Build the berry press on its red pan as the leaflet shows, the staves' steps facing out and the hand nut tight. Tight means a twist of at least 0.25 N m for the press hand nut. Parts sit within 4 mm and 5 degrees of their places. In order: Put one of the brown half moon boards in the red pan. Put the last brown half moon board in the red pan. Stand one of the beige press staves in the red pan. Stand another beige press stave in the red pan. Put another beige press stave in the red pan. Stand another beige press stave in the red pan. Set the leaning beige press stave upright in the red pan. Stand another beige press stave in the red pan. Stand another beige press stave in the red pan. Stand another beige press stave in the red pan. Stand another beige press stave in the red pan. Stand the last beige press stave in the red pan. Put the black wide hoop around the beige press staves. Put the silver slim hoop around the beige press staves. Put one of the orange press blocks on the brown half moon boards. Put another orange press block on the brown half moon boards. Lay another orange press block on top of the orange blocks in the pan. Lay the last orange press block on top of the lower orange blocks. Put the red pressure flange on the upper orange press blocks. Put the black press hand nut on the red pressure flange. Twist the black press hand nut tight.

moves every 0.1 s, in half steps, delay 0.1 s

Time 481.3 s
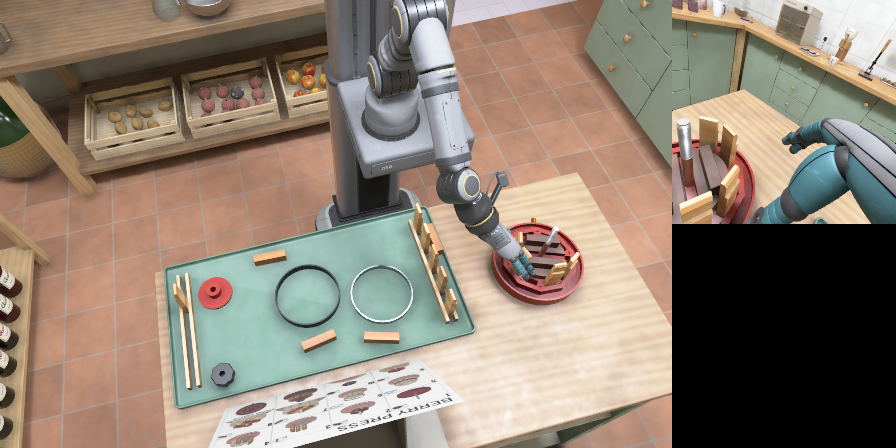C557 R576740379539591517542499409081t512490603i520589605m505589605e529655456

B500483500
R496498500 B500468499
B500459499
B500461499
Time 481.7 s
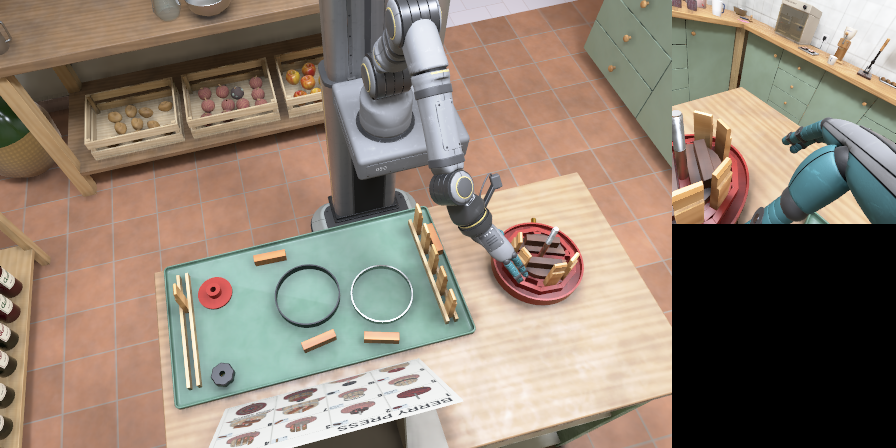C557 R570740377538591517541499409081t513490603i520589605m505589605e522655455

B500473499
hold
hold
hold
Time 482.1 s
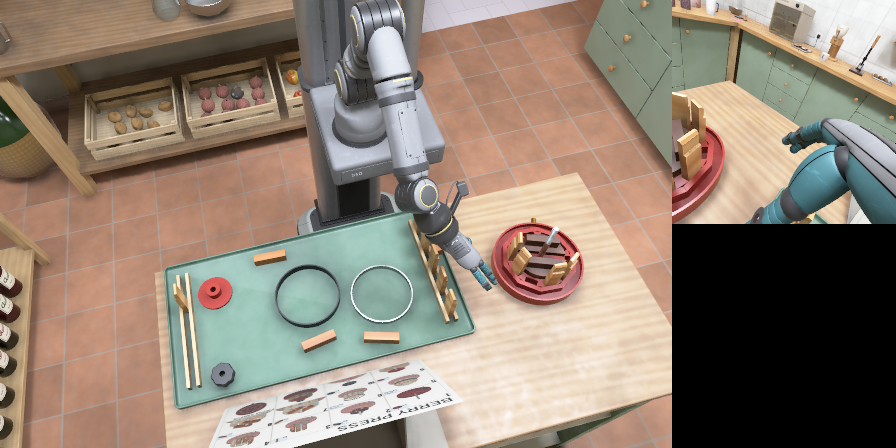C557 R557740374539591517541499409081t512490603i520589605m505589605e510655452

hold
hold
hold
hold
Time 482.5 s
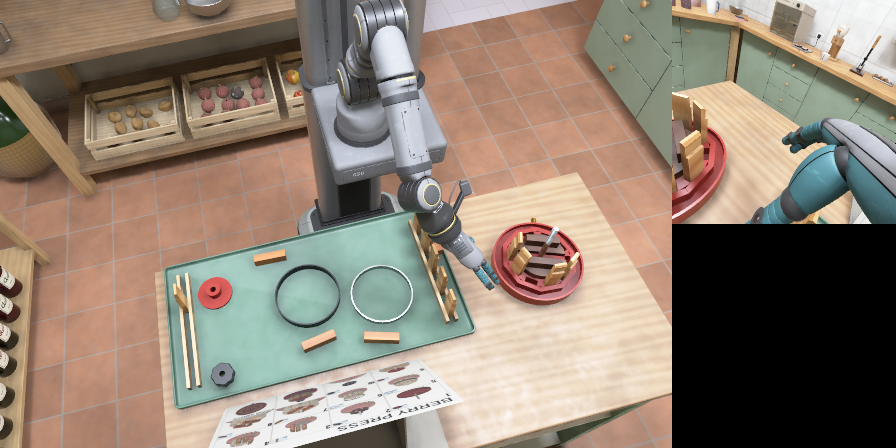C557 R558740374539591517541499409081t512490603i520589605m505589605e511655452

R487488499500504500500t500508501i500496501m500496500
R470478499499510503500t500514501i500490501m500490500
R437470498498520505500t500515501i500488501m500488500
R408468501498528507500t500512500i500489500m500488500
